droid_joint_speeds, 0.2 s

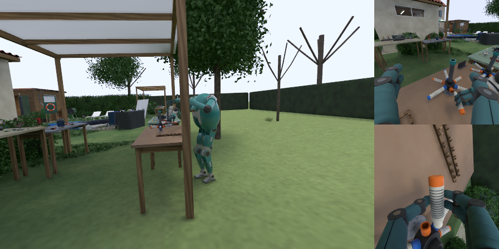R joints 23 32 -18 127 34 -76 10, 463 -123 894, 60 42 -69, 56 40 73, 19, tips 0 -18 145, 12 19 145, -12 18 146. L joints 56 51 -27 117 -109 40 -87, 518 19 1162, 51 -84 -19, -86 -51 -5, 126, tips 0 75 145, 12 -74 147, -12 -74 147. Torso joints 481. Base. Camera 1501 2110 1172, -50 -86 -13, -86 51 -4

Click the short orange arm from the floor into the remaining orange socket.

[-0.11, 0.02, -0.02, -0.18, 0.00, 0.25, -0.14, 0.96, 0.000, 0.000, 0.000, 0.000, 0.000, 0.000, 0.000, 0.000, 0.000, 0.00, 0.00, 0.00, -0.01, 0.00, 0.00, -0.01, 0.00, 0.000, 0.000, 0.000, 0.000, 0.000, 0.000, 0.000, 0.000, 0.000, 0.000, 0.000, 0.000, 0.00]
